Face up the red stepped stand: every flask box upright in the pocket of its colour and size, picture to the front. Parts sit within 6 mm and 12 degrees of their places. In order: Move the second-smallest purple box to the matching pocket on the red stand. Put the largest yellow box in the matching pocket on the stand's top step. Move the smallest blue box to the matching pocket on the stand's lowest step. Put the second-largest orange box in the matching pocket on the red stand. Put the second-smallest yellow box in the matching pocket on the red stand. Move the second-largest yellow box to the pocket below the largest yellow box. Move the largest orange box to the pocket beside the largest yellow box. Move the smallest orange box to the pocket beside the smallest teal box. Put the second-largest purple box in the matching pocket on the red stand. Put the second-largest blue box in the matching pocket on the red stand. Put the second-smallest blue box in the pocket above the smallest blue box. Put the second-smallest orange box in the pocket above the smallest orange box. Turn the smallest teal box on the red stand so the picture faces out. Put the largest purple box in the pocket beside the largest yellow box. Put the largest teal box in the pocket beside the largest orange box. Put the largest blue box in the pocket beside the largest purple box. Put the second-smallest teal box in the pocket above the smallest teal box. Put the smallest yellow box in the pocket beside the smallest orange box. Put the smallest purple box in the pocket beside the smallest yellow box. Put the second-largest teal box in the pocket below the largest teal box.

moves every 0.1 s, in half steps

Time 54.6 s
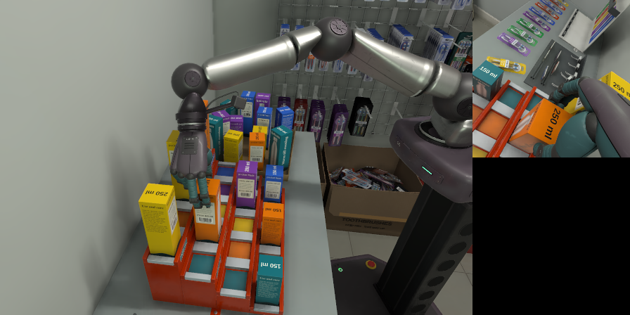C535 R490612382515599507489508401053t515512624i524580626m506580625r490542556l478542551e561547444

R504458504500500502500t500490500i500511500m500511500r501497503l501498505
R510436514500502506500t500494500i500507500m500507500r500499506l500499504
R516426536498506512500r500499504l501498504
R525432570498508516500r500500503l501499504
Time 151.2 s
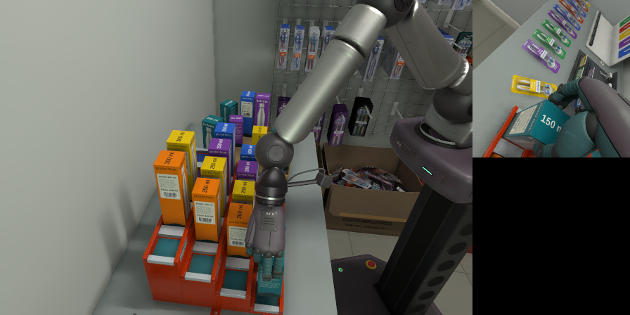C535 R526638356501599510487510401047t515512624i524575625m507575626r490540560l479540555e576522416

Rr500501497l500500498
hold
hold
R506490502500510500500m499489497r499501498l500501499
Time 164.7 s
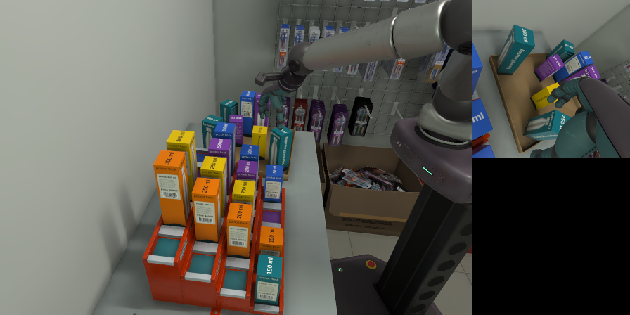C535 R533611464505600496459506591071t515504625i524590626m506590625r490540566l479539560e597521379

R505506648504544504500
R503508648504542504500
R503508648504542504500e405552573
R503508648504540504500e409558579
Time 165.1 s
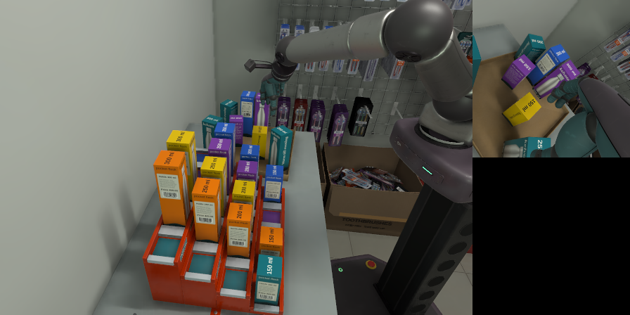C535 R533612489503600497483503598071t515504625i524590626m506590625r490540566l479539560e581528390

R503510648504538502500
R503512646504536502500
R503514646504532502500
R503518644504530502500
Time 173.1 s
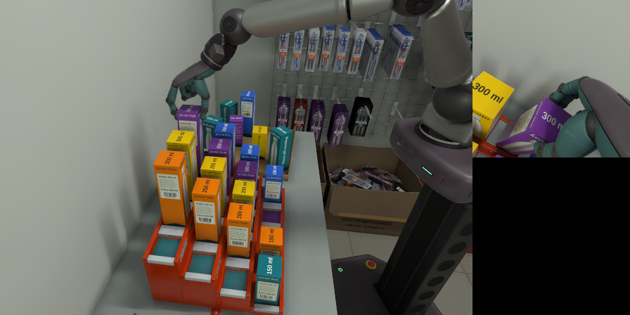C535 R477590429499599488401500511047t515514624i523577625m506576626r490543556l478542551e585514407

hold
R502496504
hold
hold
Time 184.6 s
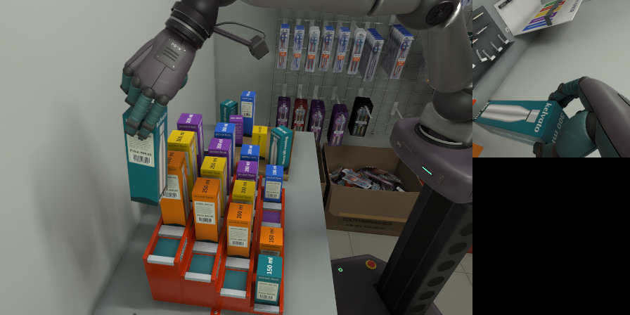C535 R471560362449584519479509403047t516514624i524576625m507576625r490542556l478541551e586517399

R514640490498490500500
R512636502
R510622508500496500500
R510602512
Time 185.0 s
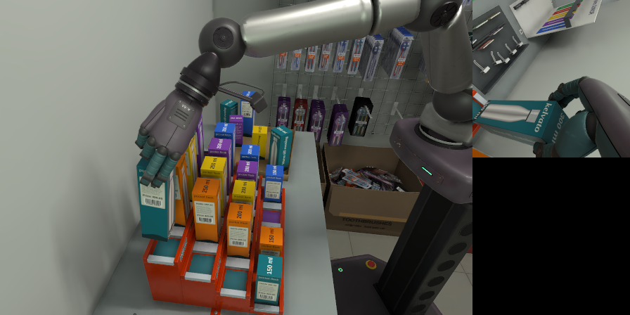C535 R472582362448584517483509402047t516514624i524576625m507576625r490542556l478541551e586518398

R508574510
hold
R504514504
hold
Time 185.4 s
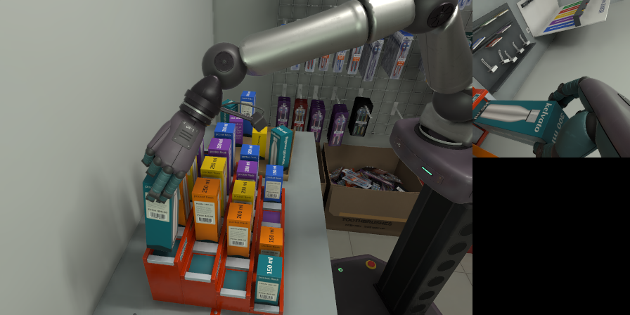C535 R473590362448584517483509402047t516514624i524576625m507576625r490542556l478541551e585519398

hold
hold
hold
Rt500519497i500491499m499488497r500501500
R502496504
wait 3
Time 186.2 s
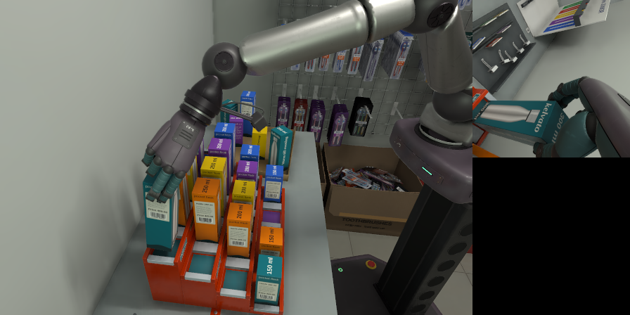C535 R473590363448584517483509402047t515514624i524576625m506576625r490543556l478541551e585519398

R504498504
R506500502
R508502502498500500500
R508502500
R506504502
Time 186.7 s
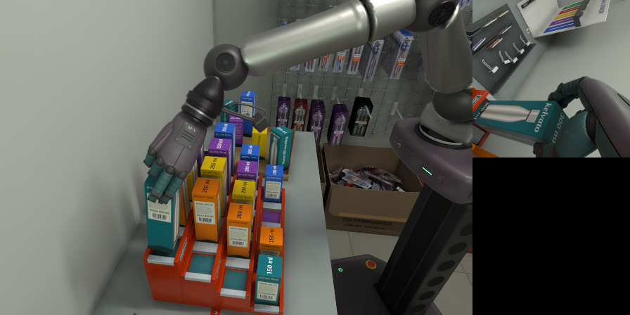C535 R473590362448584516483509402047t515514624i524576625m506576625r490543556l478541551e585518399

R504506502
R504510502
R510508502
R514506502
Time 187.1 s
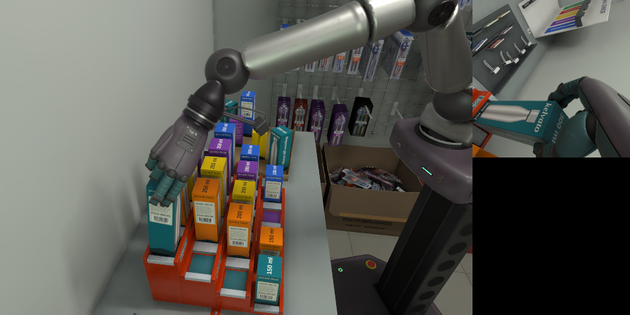C535 R474592362449584516483509402047t515514624i524576625m506576625r490543556l478541551e585518399

R508504502500500496500
R494506504498500490500
R478510506498500482500
R470512508496500478500
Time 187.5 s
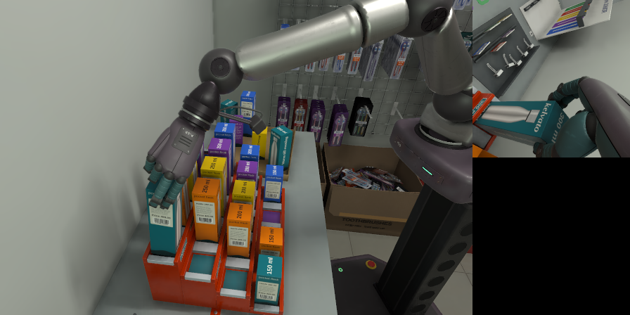C535 R473594362454587516484509402047t515514624i524576625m506576625r490543556l478541551e583520399

R472510508496500478500
R480508506496500482500
hold
R496500504
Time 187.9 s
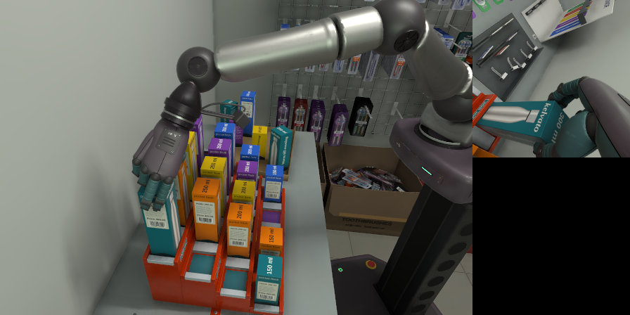C535 R469595363463592514485509402047t515514624i524576626m506576625r490543556l478541551e576529399

hold
hold
R502498502
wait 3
R504500502
hold
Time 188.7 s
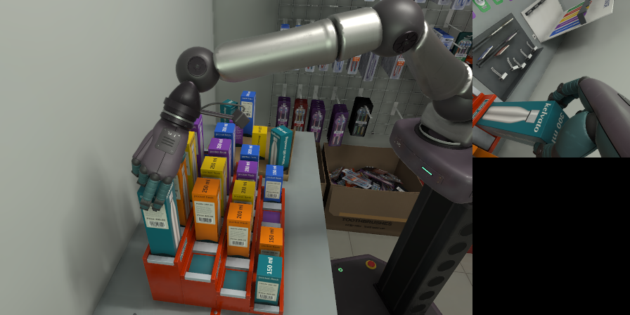C535 R469595363463592514485509402047t515514624i524576625m506576625r490543556l478541551e575529399

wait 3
Rt501510499i499495499m500494498
R502498504t501500500i500501500m500499500
R502496504t500498500i500502500m500502500
R502490506t500497500i500504500m500504500
R502472506500502498500t500491500i500512500m500512500r500499502l500499501
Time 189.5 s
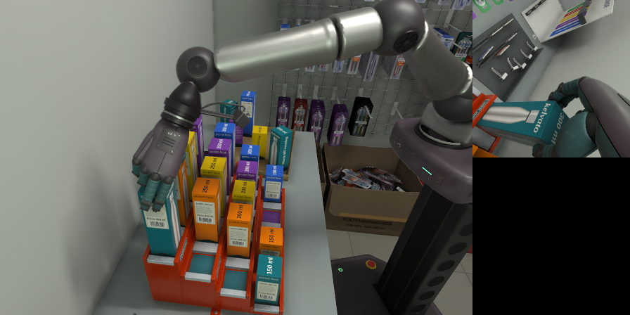C535 R470595363463592514485509402053t515511624i524579625m506578625r490543556l478541551e575529400

R502448508500506498500t500490500i500512500m500513500r500499504l500499504e506494494
R508428518500510498500t500495500i500508500m500508500l500499503e514482498
R514416536498514498500r500499506l501499505e520468504
R519410564498516496500t500501500r500499505l501499504
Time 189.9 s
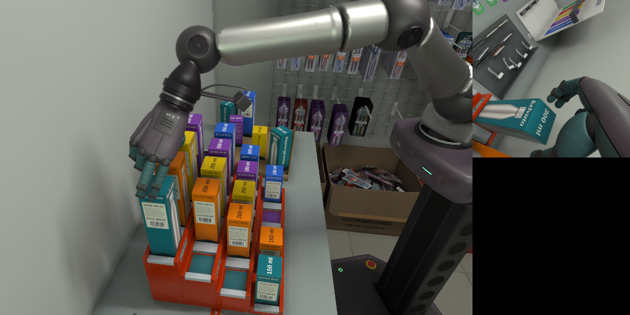C535 R470586365465592516480509402072t515503624i524590626m506590625r490541561l478540555e578526399

R527408588498520496500r500499505l501499504
R531416610498522496500r500500502
R535426622496524494500r500500501
R537440630496526494500
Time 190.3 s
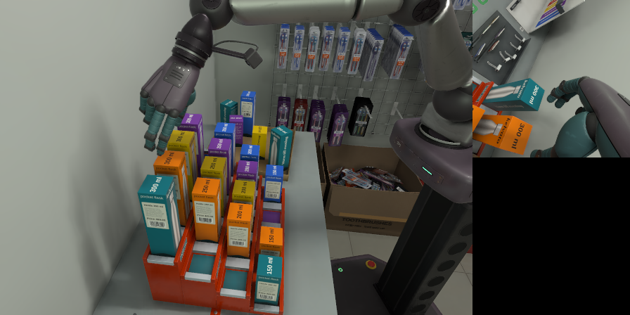C535 R475571381469593518469508405072t515503624i524590626m506590625r490541565l479539559e584516405

R537452634496528494500
R539464634496532494500
R539474634496532494500e534466530
R537484634494534494500e528472526
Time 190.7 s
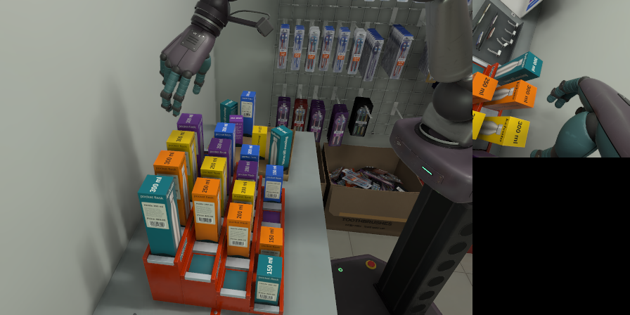C535 R481565404475595521453507412072t515503624i524590626m506590625r490541566l479539559e591508412

R537490632494534492500
R537496634494536494500
R537502634494536494500
R537508638494538494500
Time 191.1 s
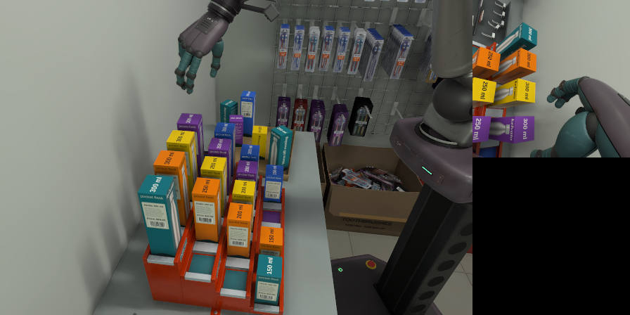C535 R486564423482596521439506421072t515503624i524590626m506590625r490541566l479539559e595504417

R539510640492538494500
R539516638492538494500
R539518636492538496500e498498528
R537522634492538496500e494502528
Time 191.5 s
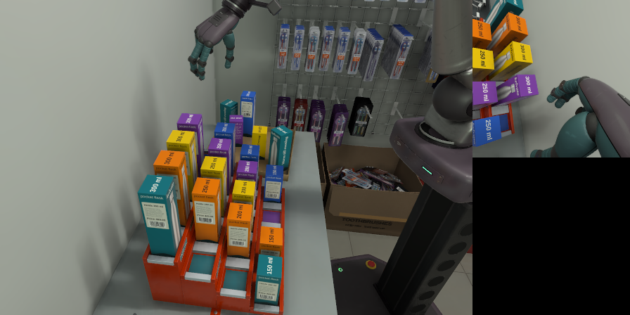C535 R493567449491598519421505438072t515503624i524590626m506590625r490541566l479539559e597502423

R537524634492538498500e488506530
R537530636492538498500e486508536
R539534638492538498500e482512538
R539540636490538498500e478516542
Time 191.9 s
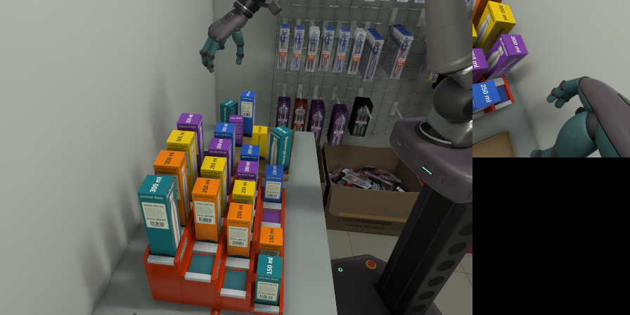C535 R499571471496599516410504457072t515503624i524590626m506590625r490541566l479539559e595503428

R539544636490536498500e474520546
R539550632492536500500
R539556630492536500500
R537562626492536500500
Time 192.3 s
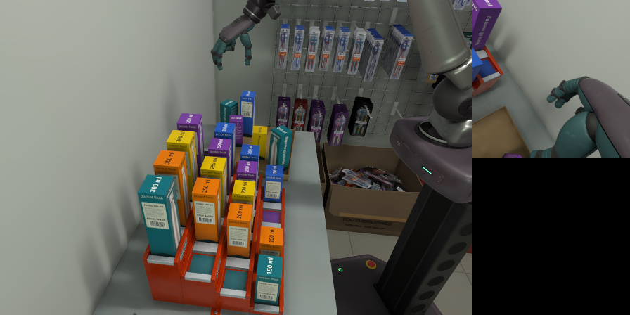C535 R505580494500599511403502477072t515503624i524590626m506590625r490541566l479539559e590507436

R537566624492534500500
R535572620492532502500
R535578616494530502500e467546564
R533586612494528502500e467552566
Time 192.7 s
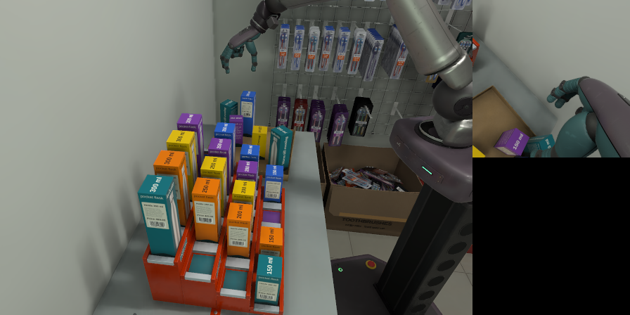C535 R510592514501600505400502496072t515503624i524590626m506590625r490541566l479539559e585513447

R533592608496528502500e469556568
R531598602496526502500e473560572
R531600596496524502500e477562572
R527592584496520502500e481560568
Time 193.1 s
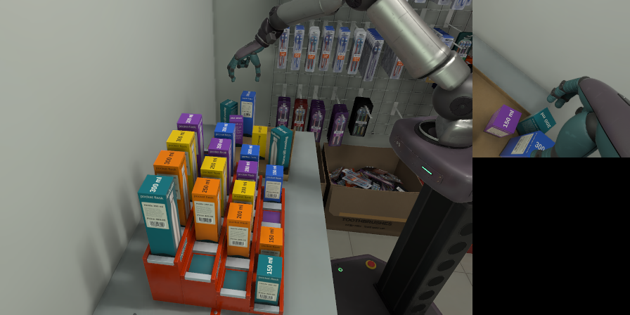C535 R515608532502600502401501511072t515503624i524590626m506590625r490541566l479539559e580523459

R523580570496518504500e487554558
R518560552498514504500
R514542536498510502500
R510524520
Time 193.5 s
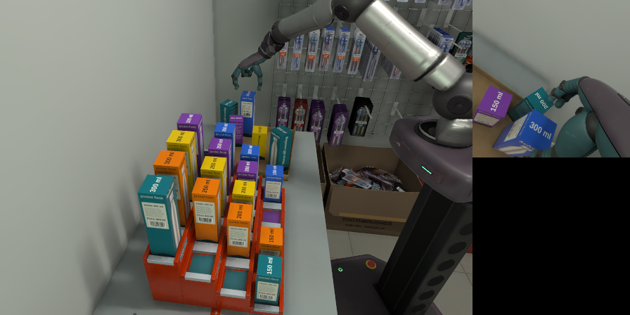C535 R518620542500600500402500520072t515503624i524590626m506590625r490541566l479539559e578531467

hold
hold
R502498498
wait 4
R502496496
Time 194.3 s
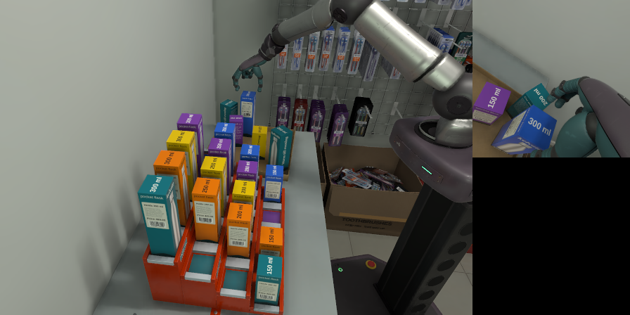C535 R518621543500600500402500521072t515503624i524590626m506590625r490541566l479539559e578532468

R502496494
hold
hold
hold
hold
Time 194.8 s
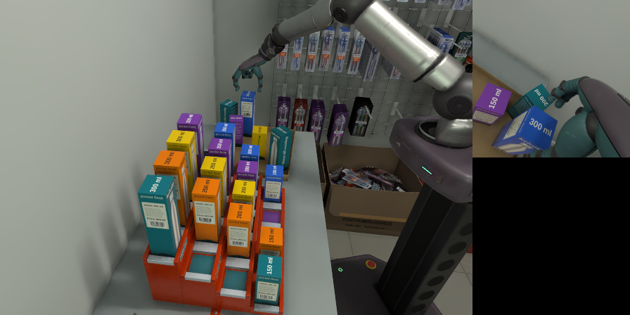C535 R518621543500600500402500521072t515503624i524590626m506590625r490541566l479539559e578532468

R502514498t500505500i500496500m500495500
R502532500
R502548500t500505500i500496500m500495500
R502550500t500505500i500496500m500495500
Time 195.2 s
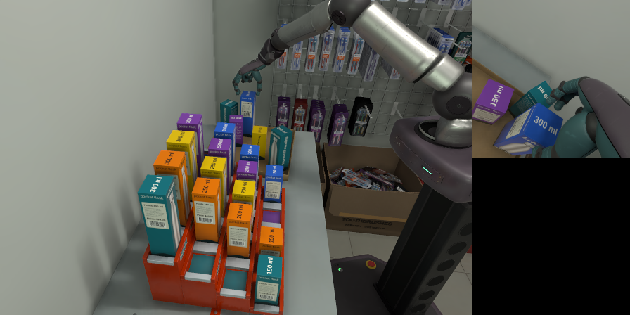C535 R518626543500600500402500521061t515509624i524586626m506584625r490541566l479539559e578533469

R504540498i500496500m500495500
R502524498t500504500i500496500m500495500
Rt500504500i500495500m500495500
R502502498t500504500i500495500m500495500
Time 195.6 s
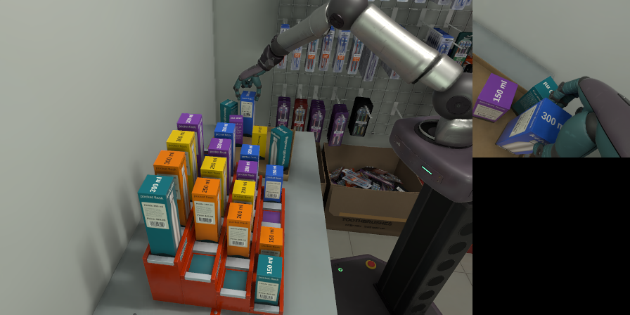C535 R518631543500600500402500521051t515513624i524580626m506578625r490541566l479539559e577536471

Rt500499500i500495500m500498500
Ri500495500m500501500
Rt500503500i500498500m500498500
Rt500512499i499496499m500495499r500500499l500500499
R504488498t501519498i499493499m500491498r500500497l501500497
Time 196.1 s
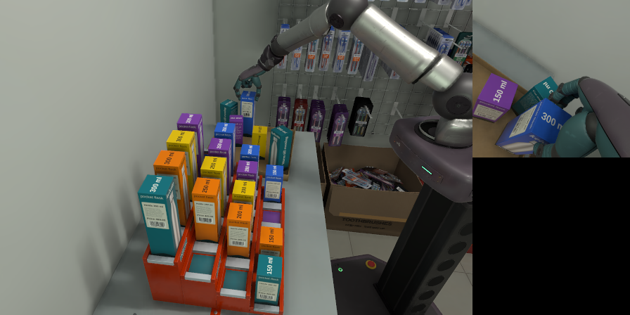C535 R518631543500600500402500521049t515513624i524577625m506577625r490541565l479539559e577536471

R502474498t501520497i499491498m500491497
R502446498t501520497i499490499m499489498r500500497l501501497
R502420498r500500497l501500497e506468478
R502396498l500500498e510460472
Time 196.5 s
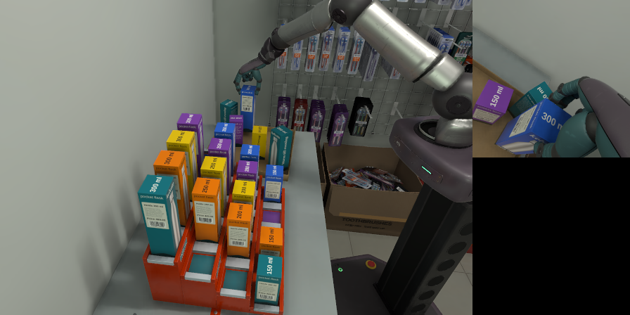C535 R518622543500600500402500521047t515514624i524576626m506576626r490540561l479539555e578533469

R502384498i499490498m500490497r500500497l500500498e512458472
R502384498e516460474
R504394498r500501497l500501498
R504418498
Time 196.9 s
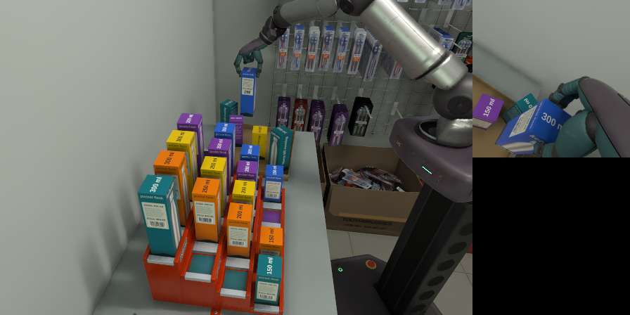C535 R518604543500600500402500521047t515514625i524576625m506576625r490541558l479540552e580526465

R502442500
R502468500r500501499l500501499
R502484498
hold
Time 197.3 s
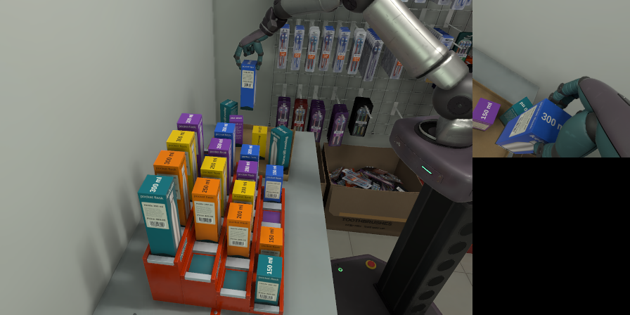C535 R518599543500600500402500521047t515514625i524576625m506576625r490542557l478541551e582524464

Rr499501499l500501499
hold
hold
R500478482
R496460462
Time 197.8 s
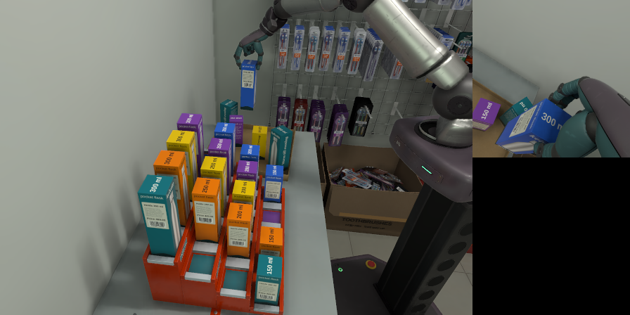C535 R518599543500600500402500521047t515514625i524576625m506576625r490543556l478542551e582523464

R489442434502502500500
R479440412
R463454392e505460416
R451472378e501468412
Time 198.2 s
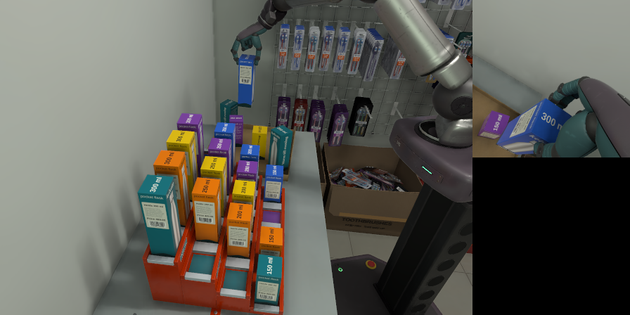C535 R514590530500600500402500522047t515514625i524576625m506576625r490543556l478542550e584516453

R443488371e497478412
R439494367e497482414
R437494367e497488420
R435492367498498500500e497492424
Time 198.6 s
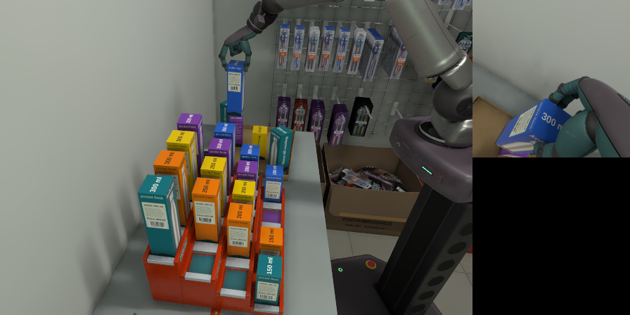C535 R504589508500600500402500522047t515514625i524576625m506576625r490543556l478542550e583513438

R435488369e497498428
R435486369496496502500e497502432
R437484369494496502500
R437482367492496502500
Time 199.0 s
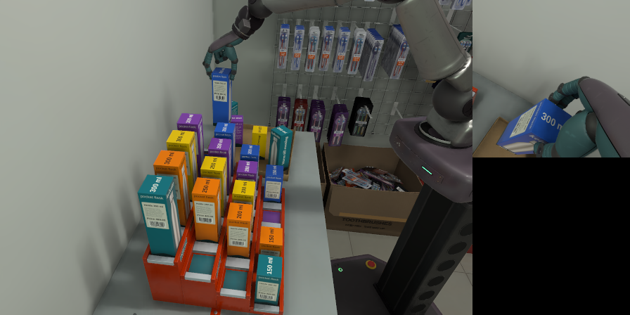C535 R494587489500600499402500520047t515514625i524576625m506576625r490543556l478542550e583512426

R441480367492496502500
R445482369490494502500
R455488380490492502500
R465496392488492502500
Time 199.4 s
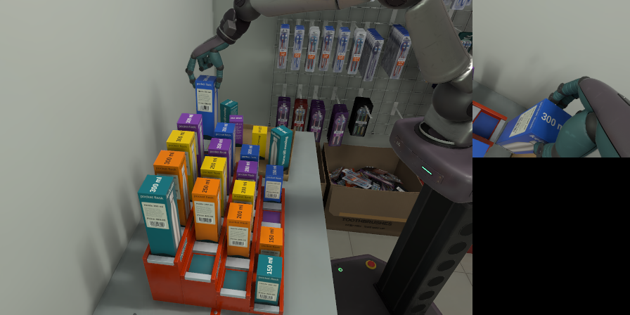C535 R483585464499600493401500517047t515514625i524576625m506576625r490543556l478542550e583513418

R477516414488494502500e492512472
R485530434490494502500e490514480
R492530460e490512488
hold
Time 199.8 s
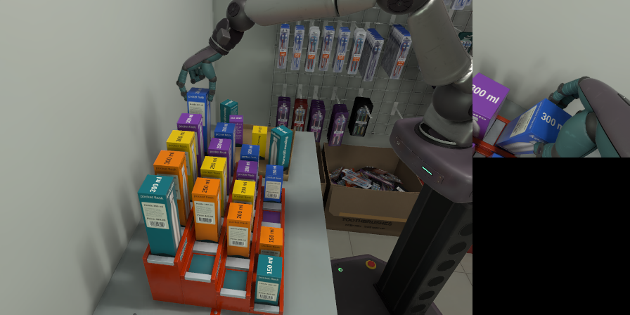C535 R480589451499599488401501513047t515514625i524576625m506576625r490543556l478542550e582515415

R500504496498500500500
hold
R502498502
hold
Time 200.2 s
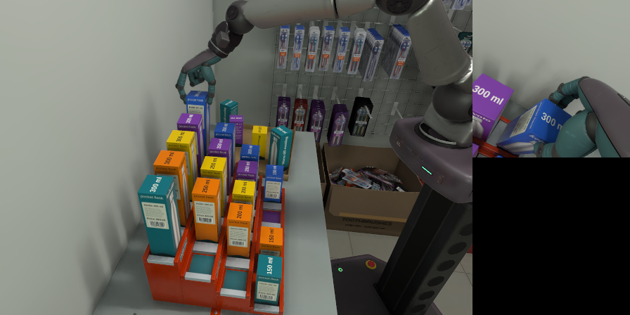C535 R479589450499599487401501513047t515514625i524576625m506576625r490543556l478542550e582515415

hold
hold
R504498504
hold
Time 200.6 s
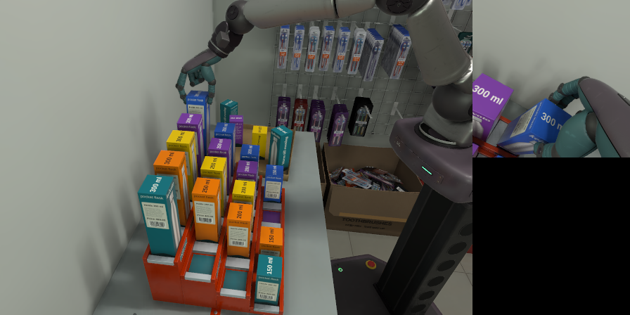C535 R480589451499599487401501513047t515514625i524576625m506576625r490543556l478542550e582515415

hold
hold
hold
R502500502
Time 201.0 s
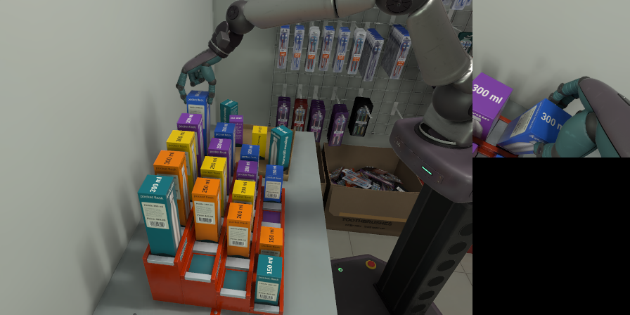C535 R480589451499599487401501513047t515514625i524576625m506576625r490543556l478542550e582515415

R502504504500498500500
R502512504
R502516504
R504516508
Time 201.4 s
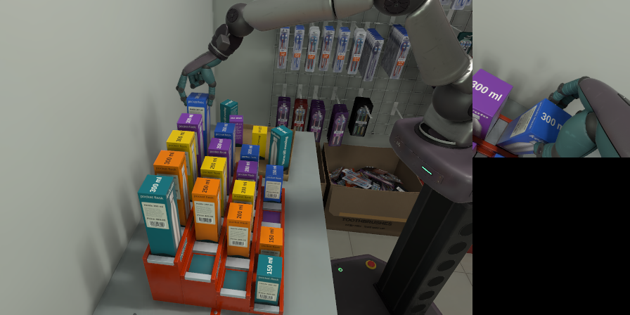C535 R480592452499599487401501512047t515514625i524576625m506576625r490543556l478542550e581515416

R504510512
R504506506504500498500
R502504494510500498500
R498506480516500498500
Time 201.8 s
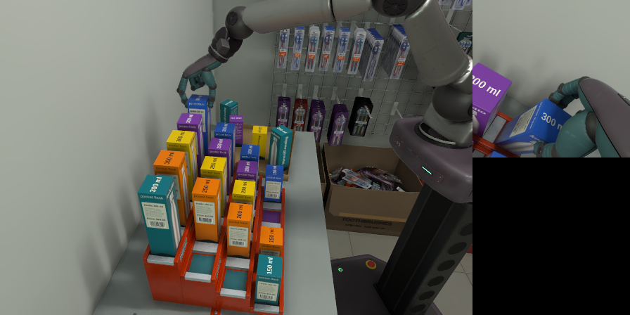C535 R480593452500600490401501512047t515514625i524576625m506576625r490543556l478542550e581516415

R498508472518500498500
R498508474518500498500
R500504480514500498500
R500502488510500500500
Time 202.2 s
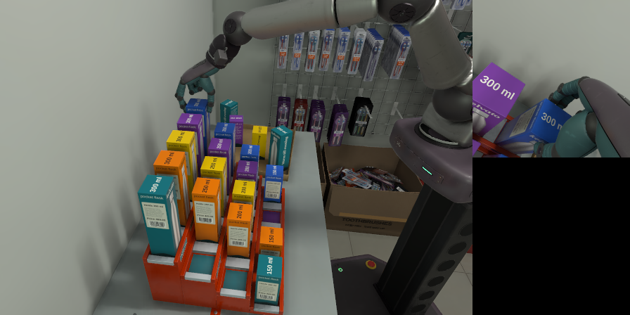C535 R479595448501600500401501512047t515514625i524576625m506576625r490543556l478542550e581517409

hold
R502498500502500500500
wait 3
Rt500510499i500496500m500495499
Rt500499500i500499500m500499500
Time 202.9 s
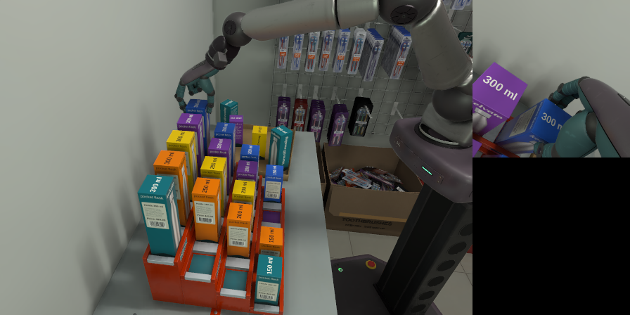C535 R479595448501600501401501512047t515514625i524576625m506576625r490543556l478542550e581518408

R504496500t500498500i500502500m500502500
R504492500t500496500i500504500m500504500
R504476500498504500500t500492500i500512500m500512500r500499502l500499501
R504458502498512500500t500490500i500512500m500512500r501497503l501498505
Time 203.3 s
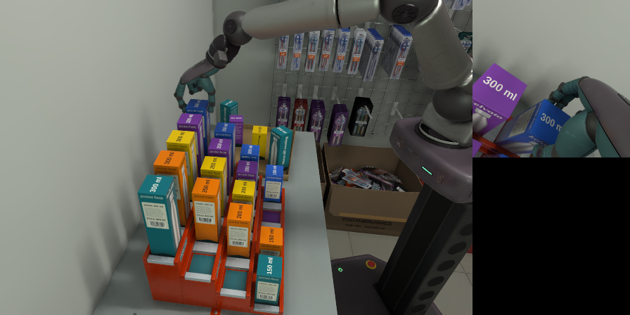C535 R479594448501600501401501512055t515510625i524580626m506580626r490543556l478542551e582517408

R506446510496520500500t500495500i500508500r500498506l500499504
R508442520496530500500r500499504l501498504
R510452538494538500500r500500503l501499504
R512468554494546500500r500500502l501499504
